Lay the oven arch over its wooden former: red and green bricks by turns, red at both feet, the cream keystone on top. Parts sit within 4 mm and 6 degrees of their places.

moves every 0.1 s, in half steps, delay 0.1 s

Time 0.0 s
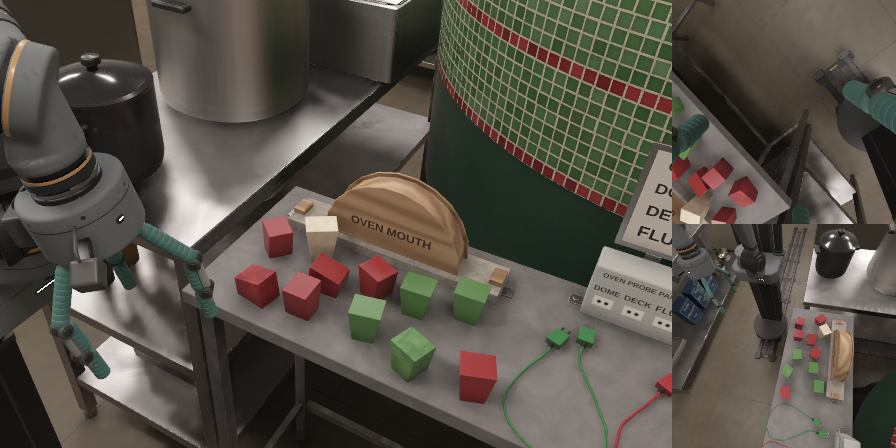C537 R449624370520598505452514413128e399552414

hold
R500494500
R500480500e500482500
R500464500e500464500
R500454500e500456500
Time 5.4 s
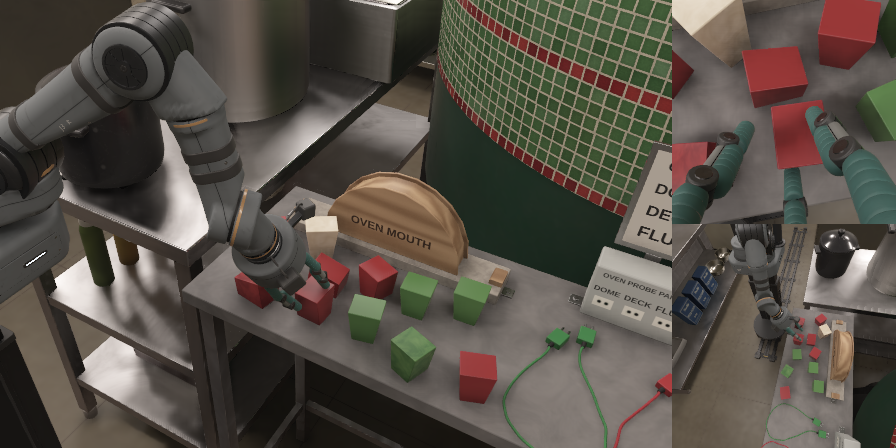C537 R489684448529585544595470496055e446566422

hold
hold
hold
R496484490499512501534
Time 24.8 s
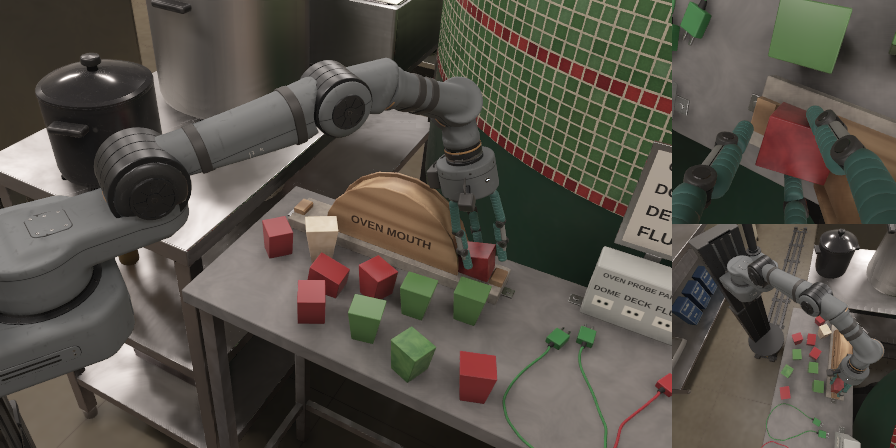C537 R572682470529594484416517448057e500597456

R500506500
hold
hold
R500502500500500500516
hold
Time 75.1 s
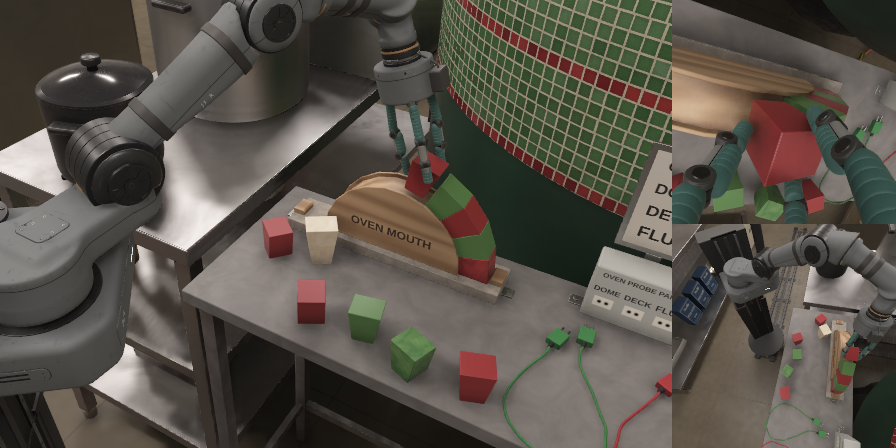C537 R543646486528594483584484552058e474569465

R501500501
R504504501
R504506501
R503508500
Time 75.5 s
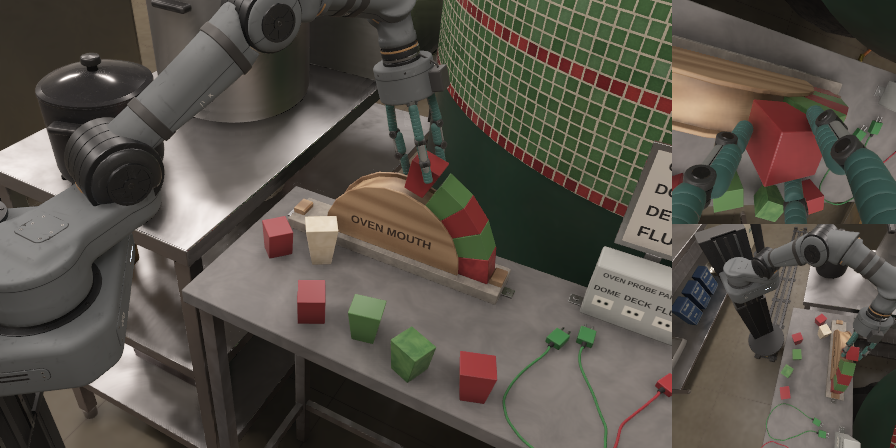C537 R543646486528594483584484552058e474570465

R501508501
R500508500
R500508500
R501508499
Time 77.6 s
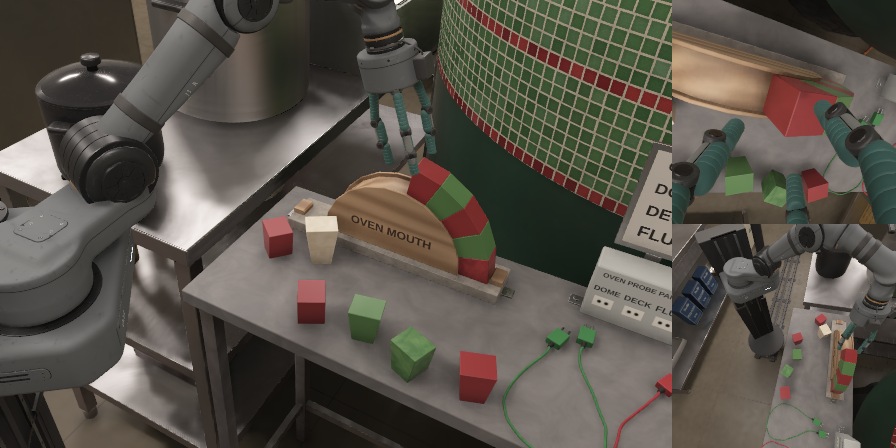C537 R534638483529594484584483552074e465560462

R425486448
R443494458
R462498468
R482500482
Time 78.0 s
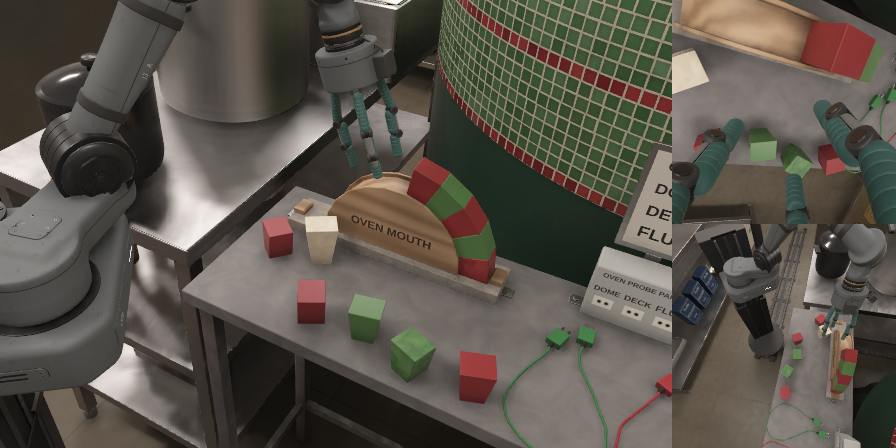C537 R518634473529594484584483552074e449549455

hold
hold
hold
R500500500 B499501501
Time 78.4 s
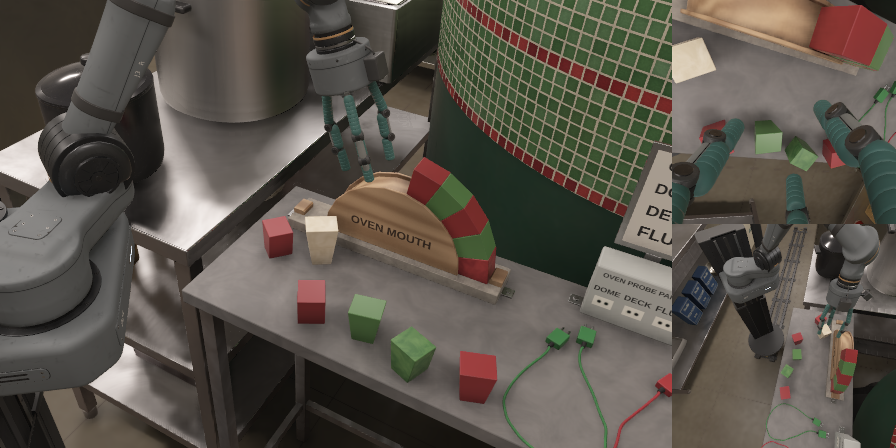C537 R516634471528594483584484552074e446548453

B493506511
B482514528
B472523545
B467530554
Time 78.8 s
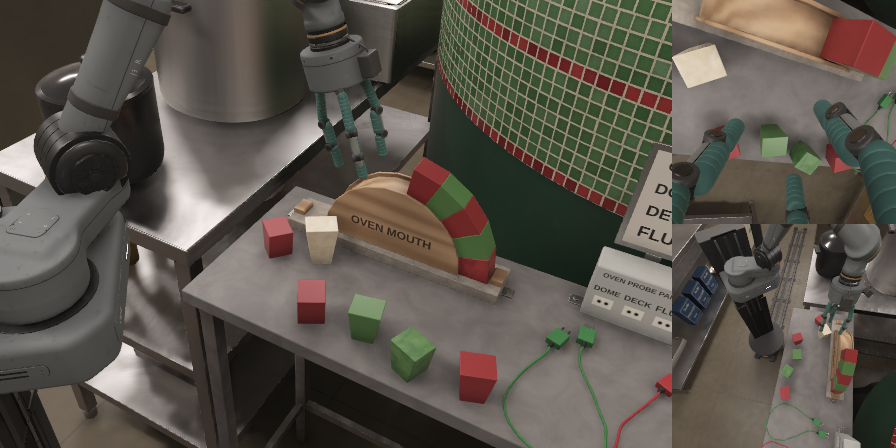C537 R511635476528595484582485554074e441548457

B467531554
B473527545
B484518530
hold
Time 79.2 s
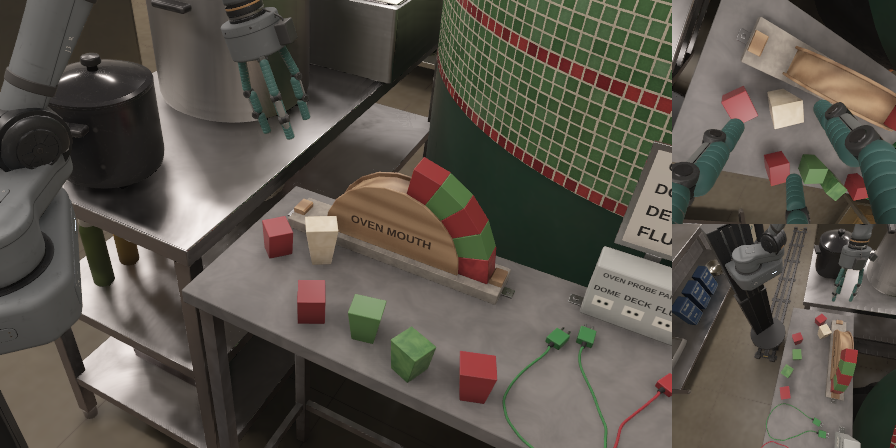C537 R477634505532594488573484567074e414548474

hold
hold
hold
hold
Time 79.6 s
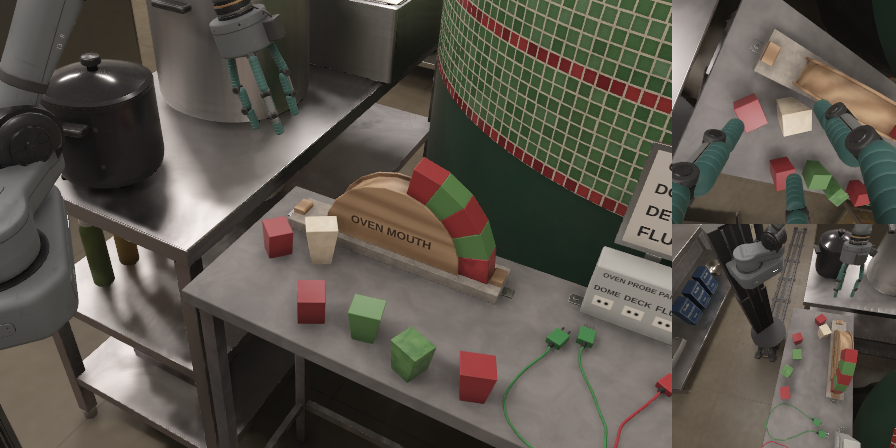C537 R475634507531594489572484568074e411548476

hold
hold
hold
hold
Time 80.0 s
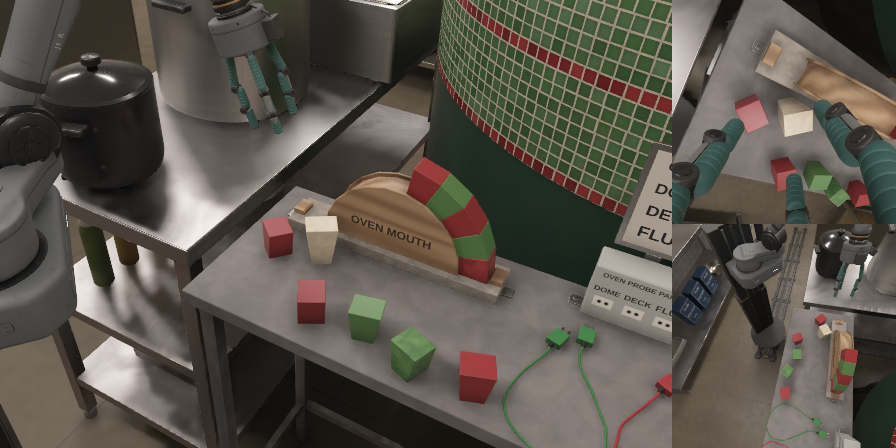C537 R474634507531594489571484568074e411548476

hold
R506512486500500500504
R517522466500496500500
R529524442499486501500
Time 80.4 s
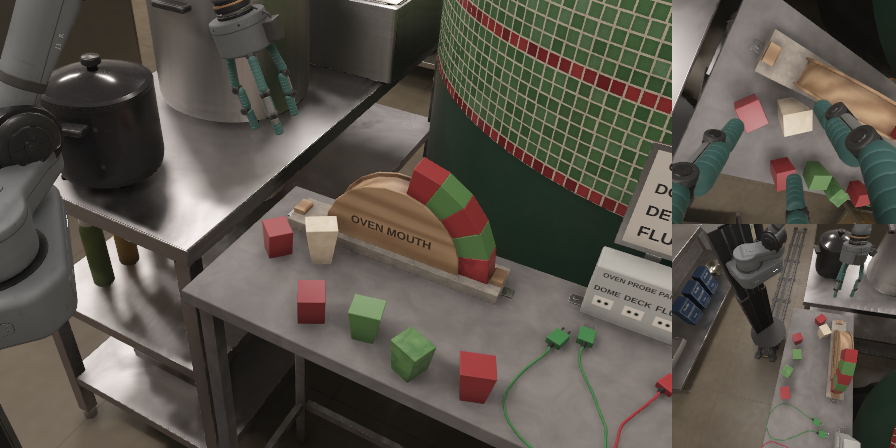C537 R475635506531594489571484568076e411548475

R535522425496474504500
R538522411492464509500
R538524405482458513500
R536536407472460517500
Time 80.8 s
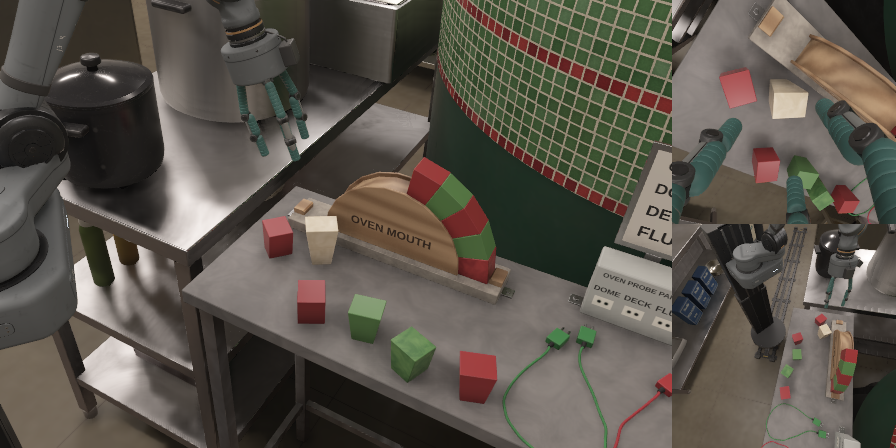C537 R482640491530595492558489581078e415546468

R532552416462462521500
R527566433455464526500
R522574449452468528500
R518574462451472530500
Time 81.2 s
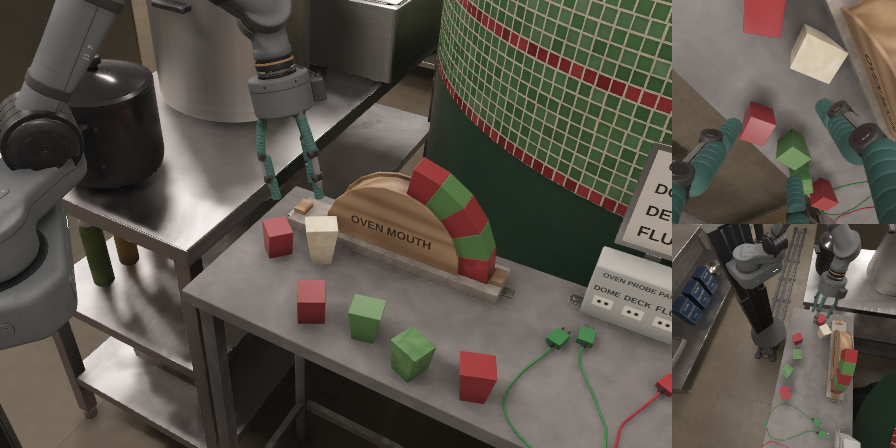C537 R489651472519595474531520593078e430550468

R513568467452476531500
R510560470458482528500
R506554472465486524500
R503546472479492513500
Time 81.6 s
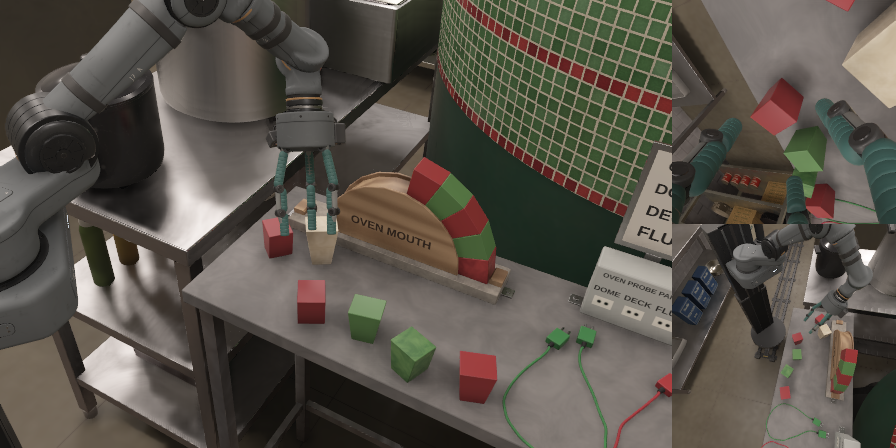C537 R492666465504583444506556583078e449569480

R501536476492498506500
R500518486499500501500
hold
R500500500
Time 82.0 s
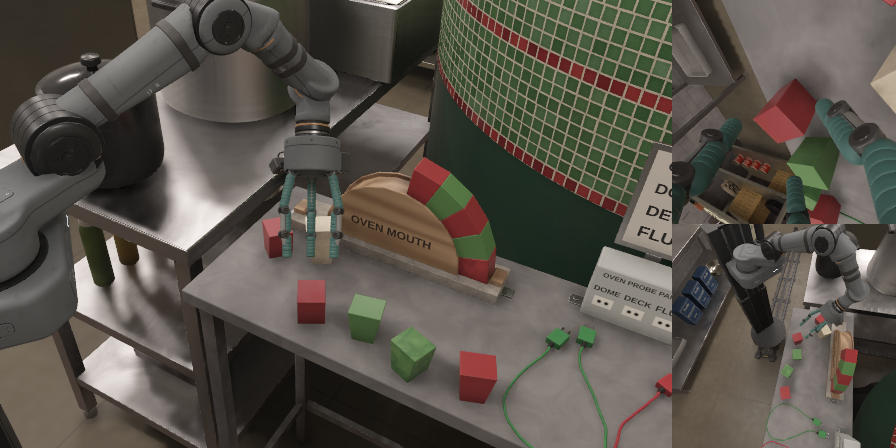C537 R492674460500576436498564576078e455578483

hold
R499504499
R501518487
R503536472499498499500
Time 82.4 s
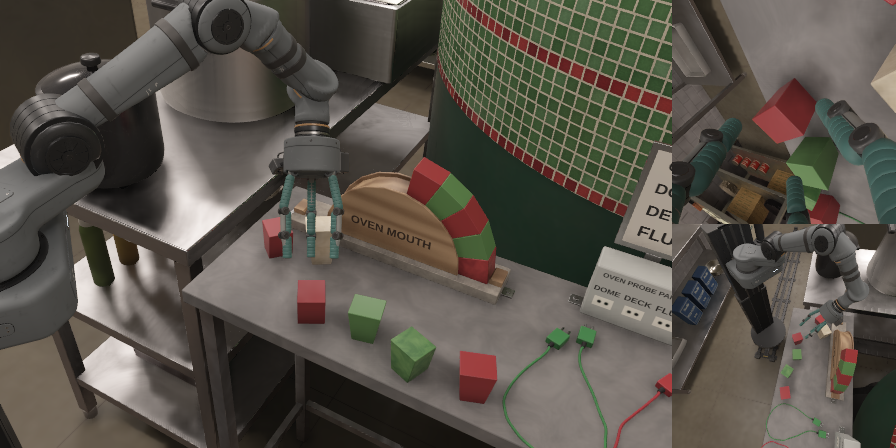C537 R492674459501577436499564577078e455578483

R504550459
R503554455500500500491
R501546462
R501532473501500499469
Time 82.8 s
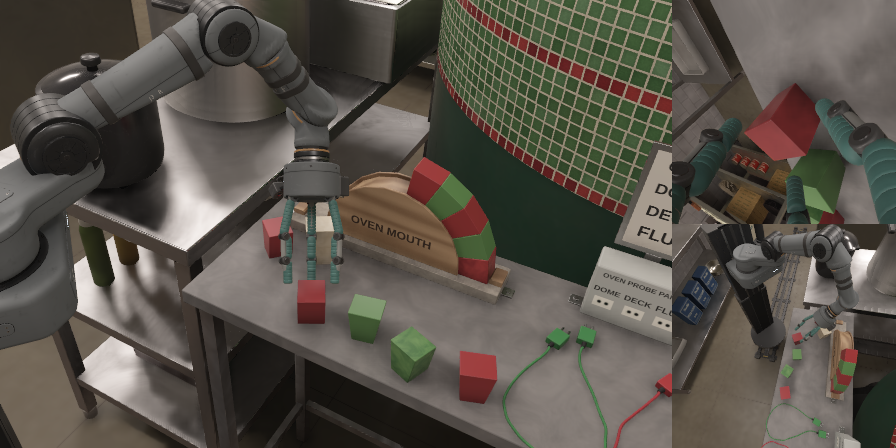C537 R493684452501576435498565576077e458583480

R501516487
R499502496
hold
R501496501
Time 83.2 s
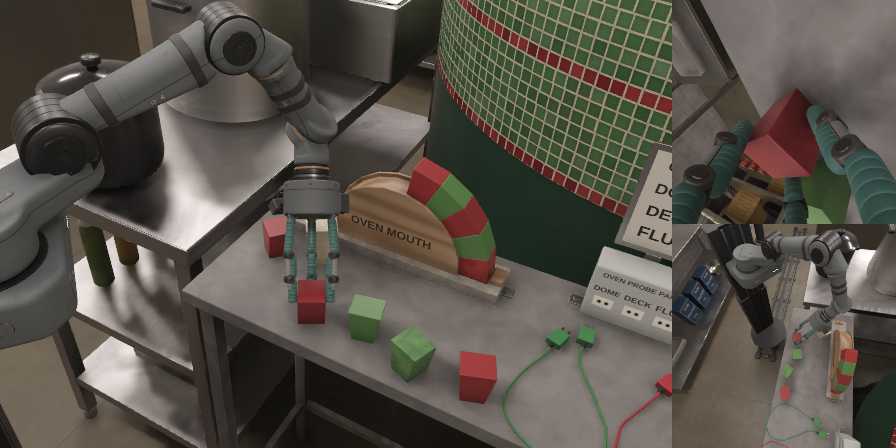C537 R493688448502577436499564577058e460584479

R500490500
R500482500
R500474500
R500470500
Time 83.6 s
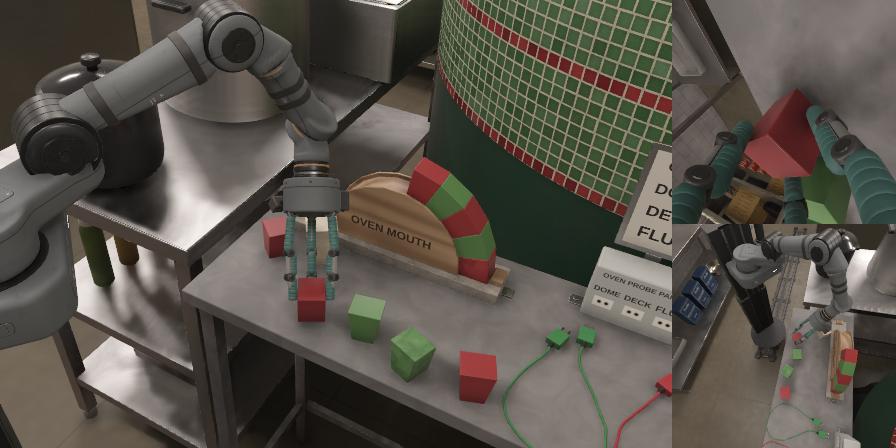C537 R493686448502577436499564577058e459583479

R500480500
R500492500
hold
hold
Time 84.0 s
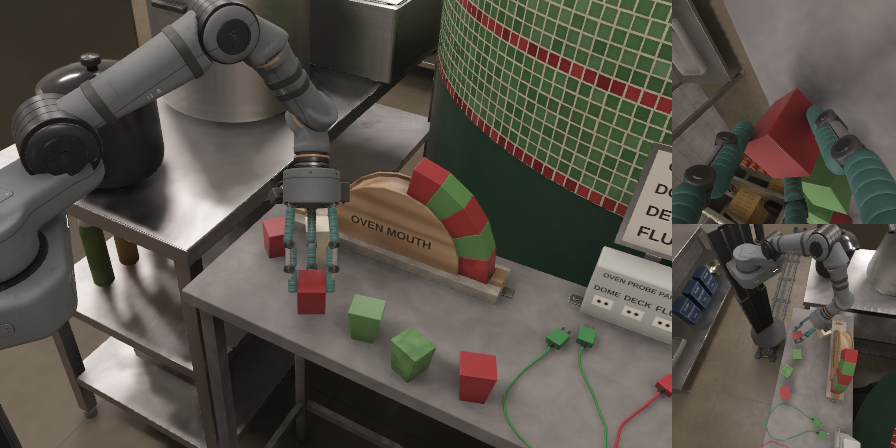C537 R493682448502577436499564577058e458580478

R500478511503492506500
R501460521506480511500
R502456530510466518500
R500462531513452524500
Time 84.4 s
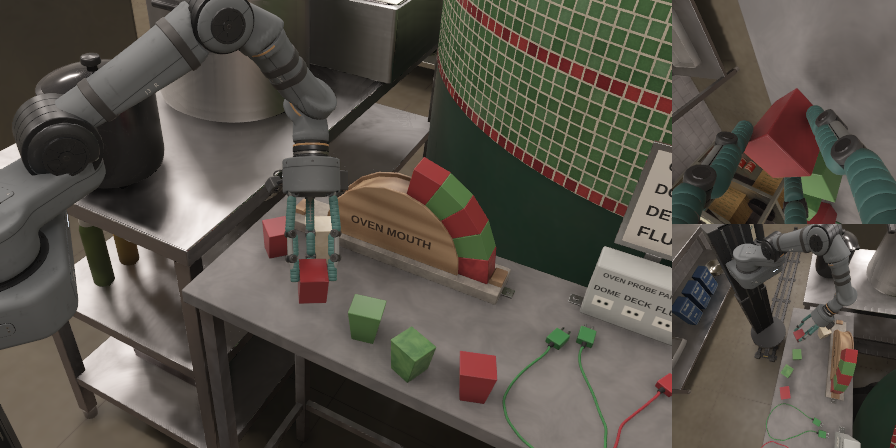C537 R493677451504579439487561578058e456576478

R503466534513442527500
R502468535510436527500
R503470537507434527500
R502470538506432525500
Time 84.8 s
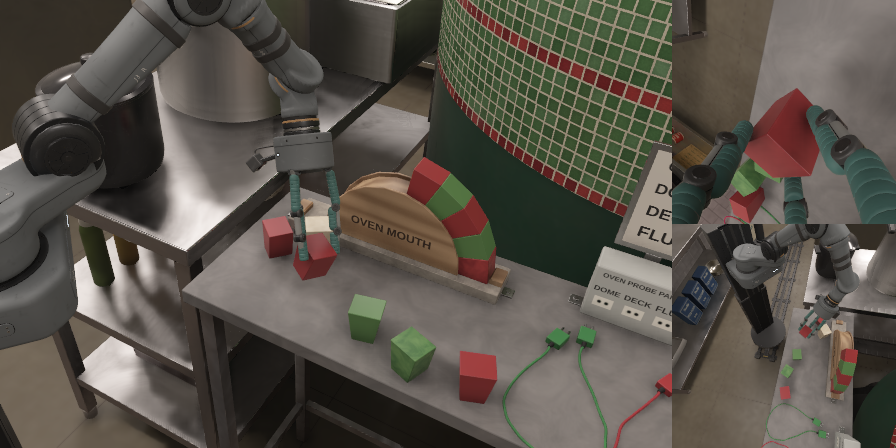C537 R494669459513586450442547566058e450565475

R500472540503432523500
R499474541500432520500
R497478542499430518500e467478499
R497480542496430518500
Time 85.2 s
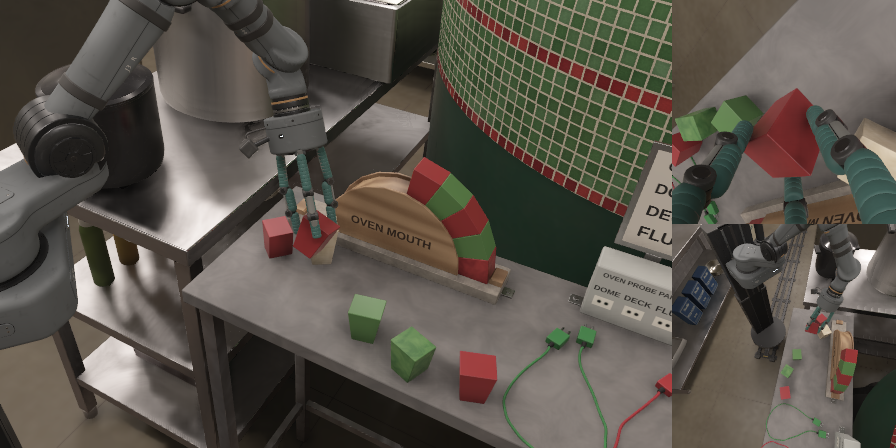C537 R494664468522589461410534527058e443557473

R496480544492430514500
R496482544489430514500
R495486545487430513500
R495490545483432511500
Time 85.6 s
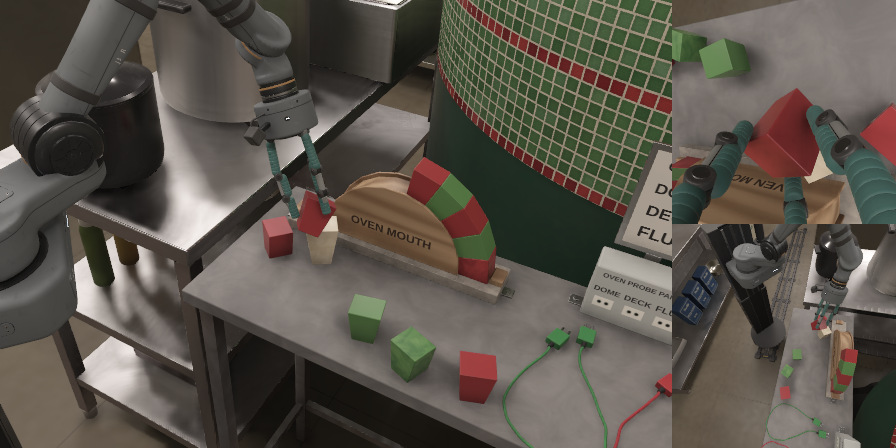C537 R493660477530590469406522474058e437553473

R492492545482432510500
R492494548480432509500
R492498545477432509500
R492500545475434509500
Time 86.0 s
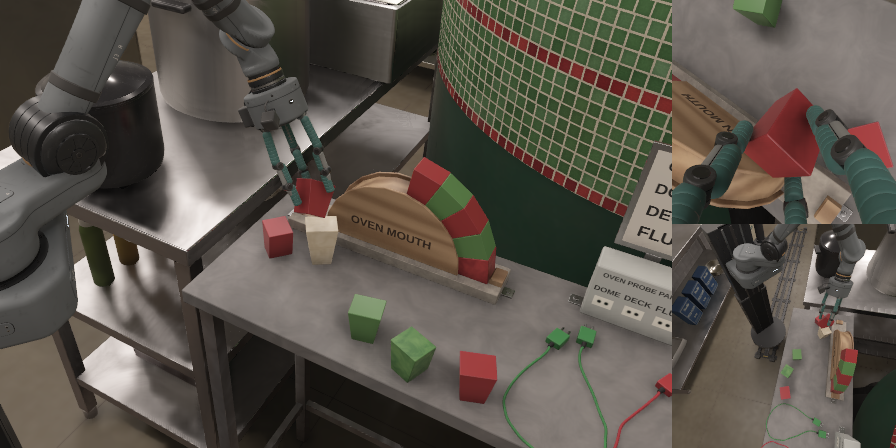C537 R491658488538589474431509428058e433552476

R492504545472434509500
R493508544469434509500
R493512544467436507500
R495514542466438506500
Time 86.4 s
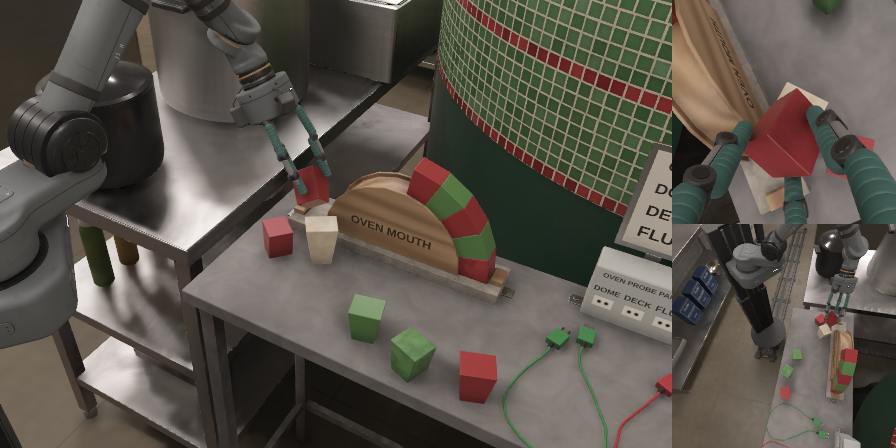C537 R490660497545586475475486404058e431554482

R496518541465438507500
R496520538462440510500
R497524537459442510500
R499526535458442509500
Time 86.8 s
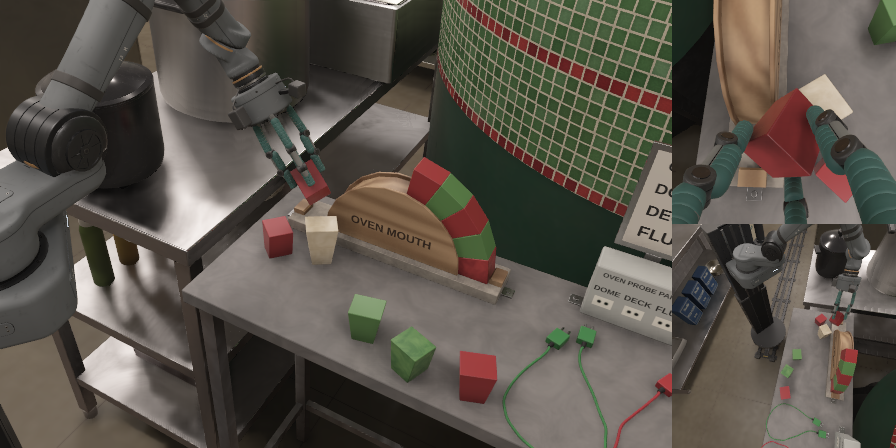C537 R489664506551582474521458411058e429560490

R500530531458444509500
R502532530456446510500
R504536527460454509500
R504540524469464509500
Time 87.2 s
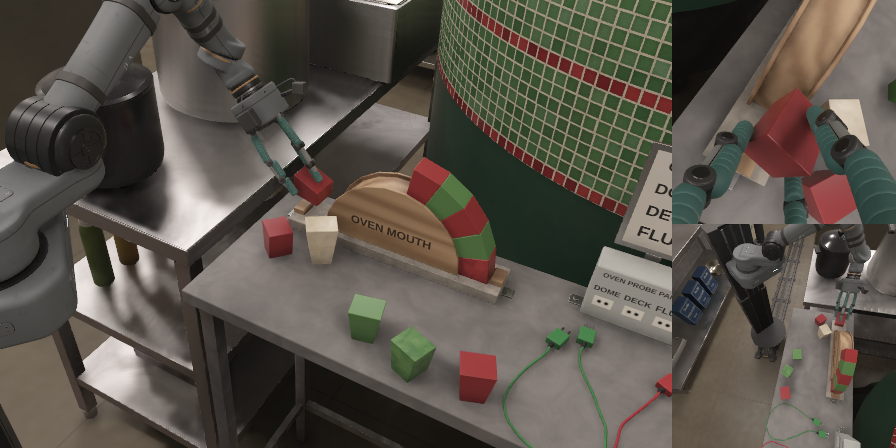C537 R489671513556577469555437445058e429570499

R509542517480478506500
R510538510492488503500
R508524503
hold
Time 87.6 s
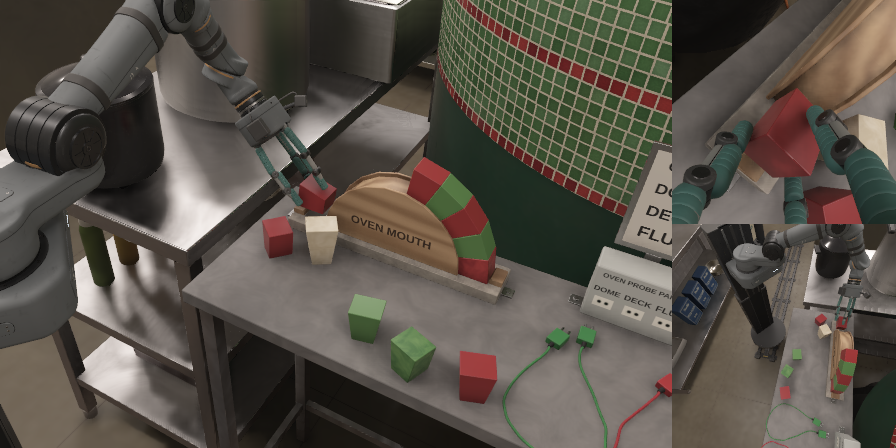C537 R491680516558575468565433463058e430580505

R499498499500500500500
hold
hold
hold
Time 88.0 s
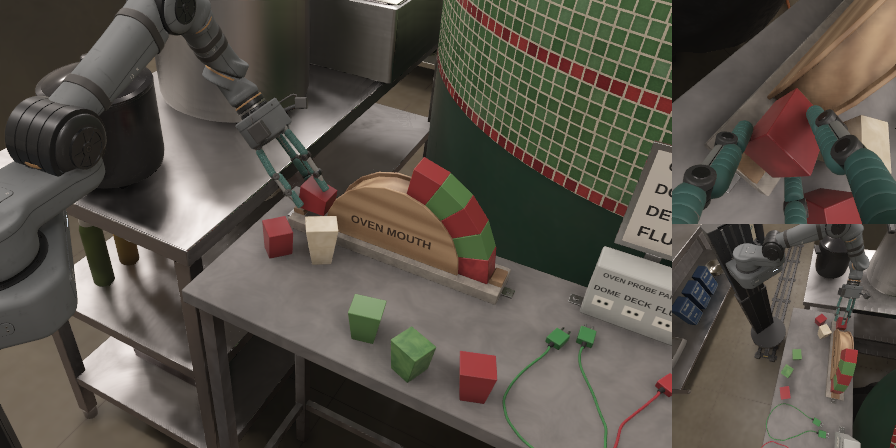C537 R491680516558575468565433463058e430581505

R504500499
R507500499497502500500
R508502497
R508502497
R508502494
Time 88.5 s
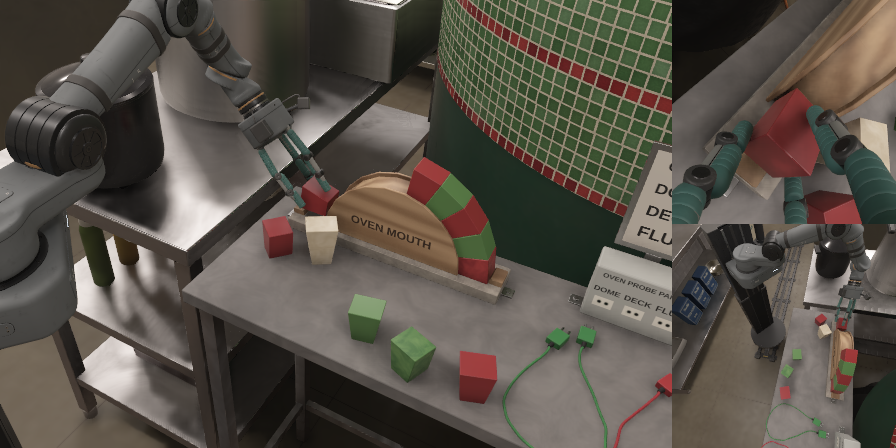C537 R493681516558574466565433463058e431582505

R508502494
R507504496
R506506497
R501508499
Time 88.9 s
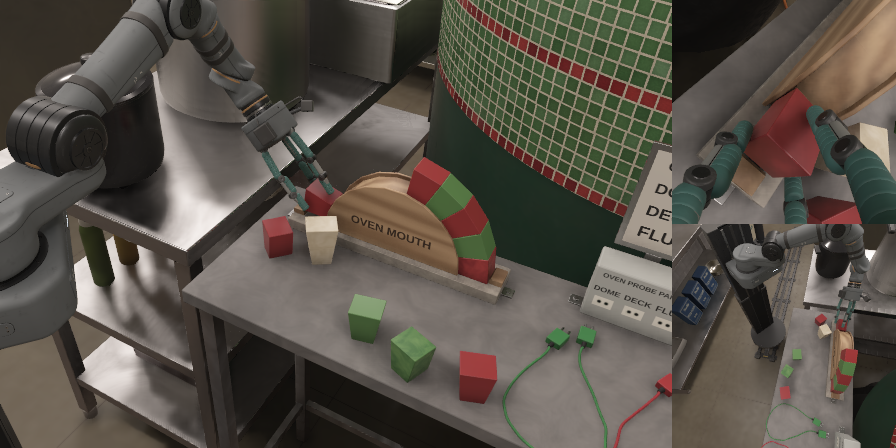C537 R494681515558574466564433463058e432583505

R500508500
R500508500
R500510500
R499510501
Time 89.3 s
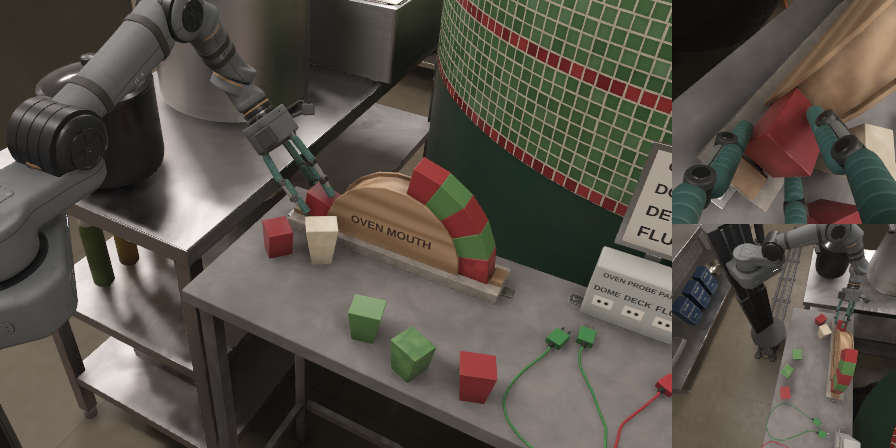C537 R495683515558574466564433463058e433584505

R499508501
R497508500
R497508500
hold
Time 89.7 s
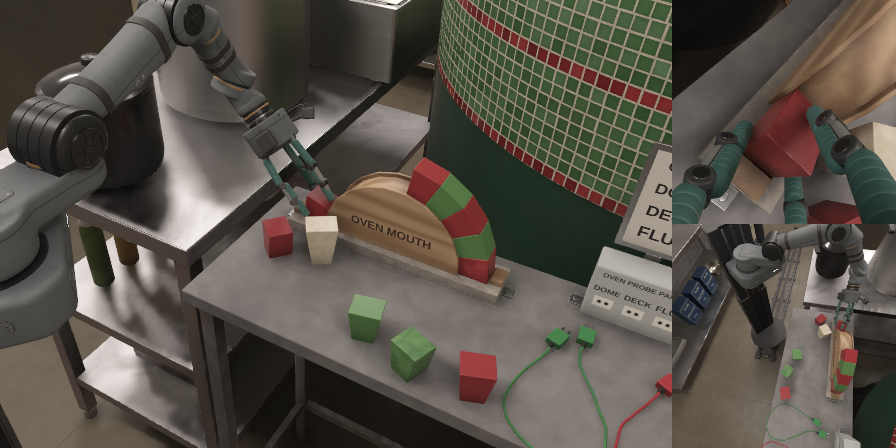C537 R495686515558574466564433463058e433586506

R500504500
hold
hold
R500504500500500500516
hold
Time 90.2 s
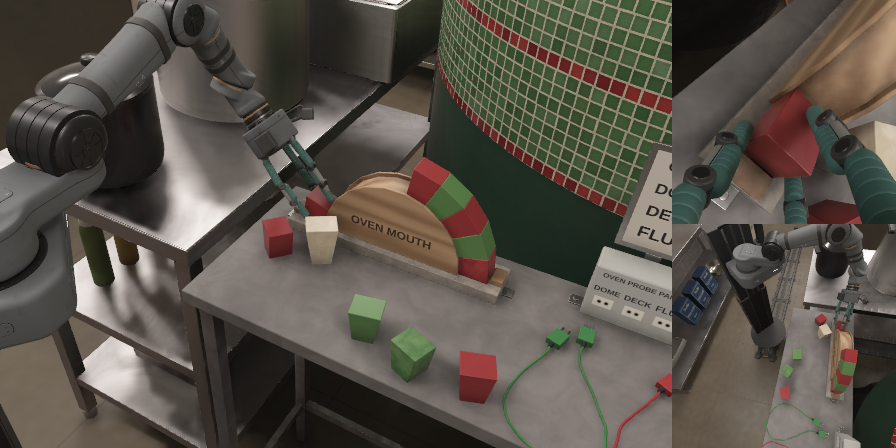C537 R494686515558574466565433463057e433586506

R499502501
R496496501
R486480506
R475462506
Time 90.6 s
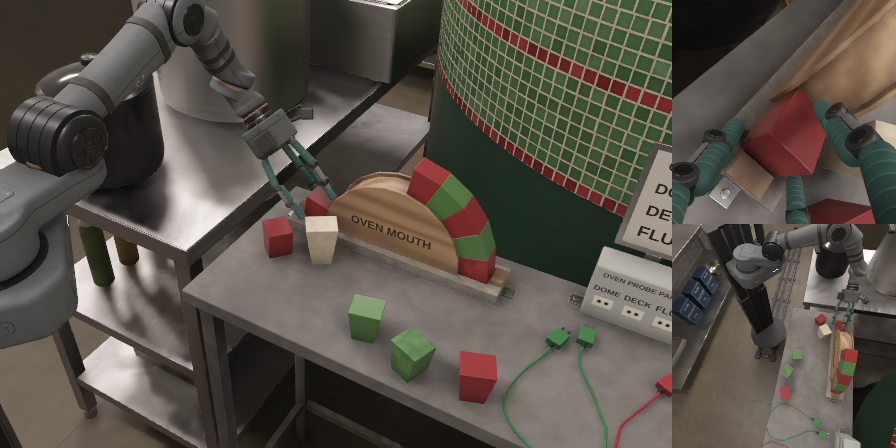C537 R494685515558574466565433463074e433586506

R467442499500496503500
R466428483499490507500
R480428452494476514500
R497438421490462521508
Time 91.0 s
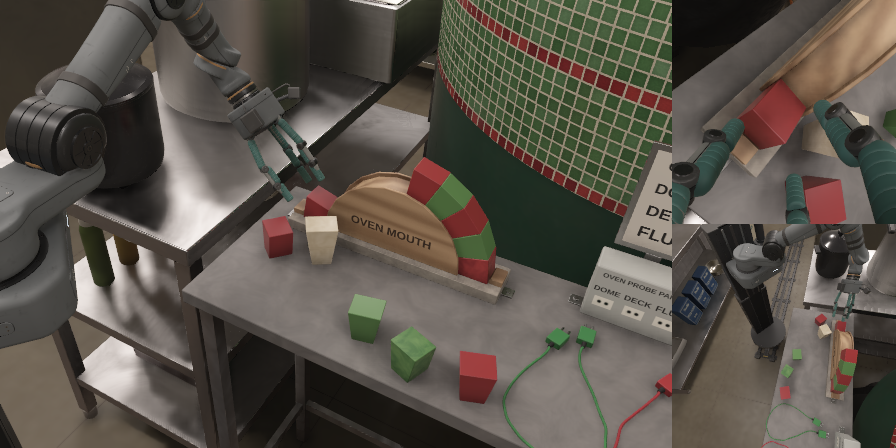C537 R487672514557576470569435468074e428574502

R514452398487454521500
R521468388483450520500
R524482383479448518500e521444402
R525492381477450514500
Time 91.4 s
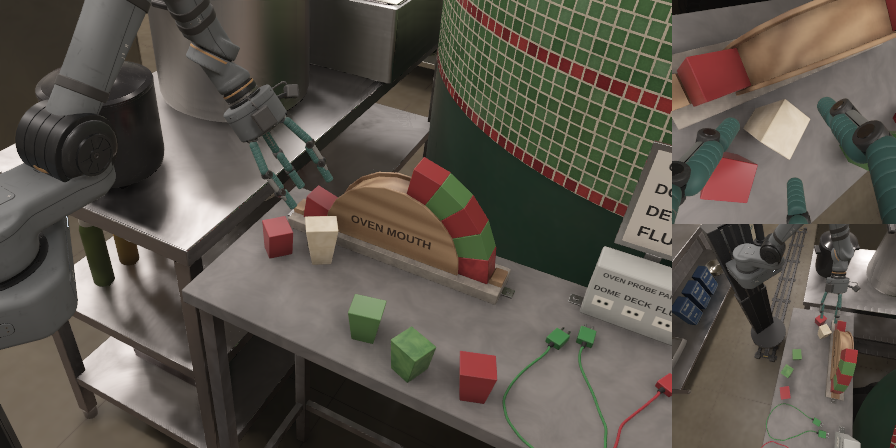C537 R490663491554582482584446502082e430554481

R525502384475450511500
R526510388475454509500
R520512421480468506500
R513510459487482501500
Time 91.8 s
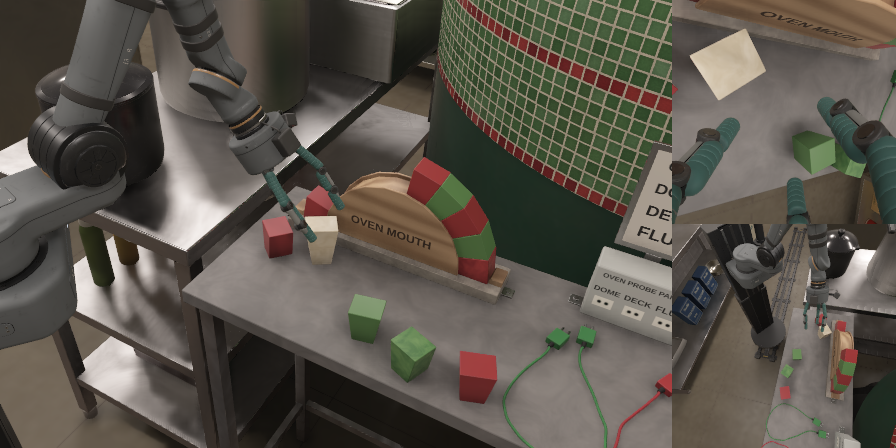C537 R495663467553584487580456541082e437547463

R507506479490490501500
R506506480492492500500
R508506475492492500500
R511506475493490501500
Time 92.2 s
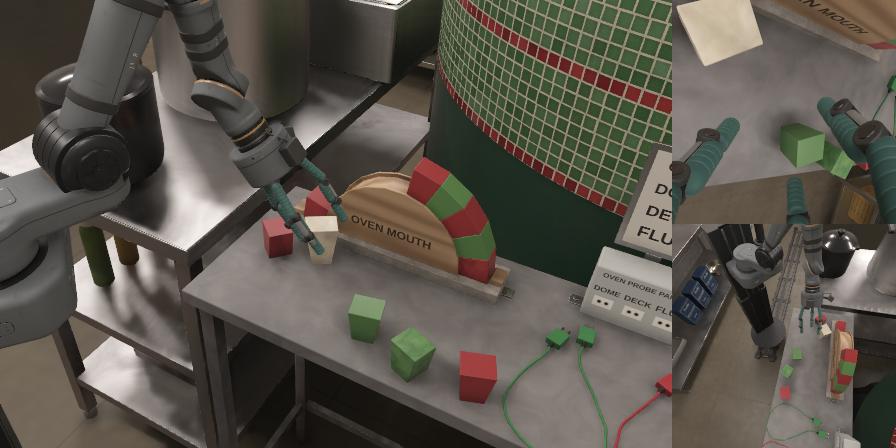C537 R496665461553584486576460551082e441547459

R510506476493490501500e521504473
R506506475493490501500e521506467
R507508467492488500500e520506469
R517518446487482501500e532514465
